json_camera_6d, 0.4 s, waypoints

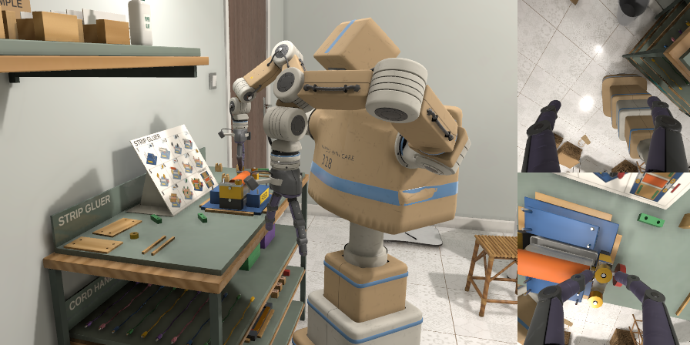R -70 -29 1812, 1 97 24, 8 -24 97, 32, tips 0 -24 146, 0 24 146. L 55 132 953, 1 97 24, -42 -21 88, 126, tips 0 75 146, 0 -74 147. Base. Camera 1354, -1 -97 -24
{"right": {"position": [-0.070, -0.029, 1.812], "rotation": [-0.997, -0.008, 0.077, 0.077, -0.243, 0.967], "gripper": 0.032, "thumb": [0.000, -0.024, 0.146], "index": [0.000, 0.024, 0.146]}, "left": {"position": [0.055, 0.132, 0.953], "rotation": [-0.907, 0.111, -0.407, -0.422, -0.215, 0.881], "gripper": 0.126, "thumb": [0.000, 0.075, 0.146], "index": [0.000, -0.074, 0.147]}, "base": [0.000, 0.000, 0.000]}

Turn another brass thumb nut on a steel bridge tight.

{"right": {"position": [-0.070, -0.028, 1.812], "rotation": [-0.944, 0.092, -0.317, -0.330, -0.225, 0.917], "gripper": 0.009, "thumb": [0.000, -0.017, 0.145], "index": [0.000, 0.015, 0.145]}, "left": {"position": [0.055, 0.133, 0.953], "rotation": [-0.907, 0.113, -0.407, -0.422, -0.216, 0.880], "gripper": 0.126, "thumb": [0.000, 0.075, 0.146], "index": [0.000, -0.074, 0.147]}, "base": [0.000, 0.000, 0.000]}
